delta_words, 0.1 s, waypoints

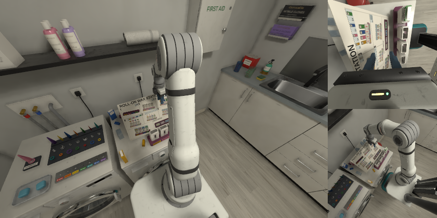R -24 514 596, 3 100 1, 47 -1 -88, 40. Base. Camera 787, 0 71 70, 100 0 0

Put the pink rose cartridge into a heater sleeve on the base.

R left 70 up 24 away 24 ccw 1 tipleft 2 B500500500
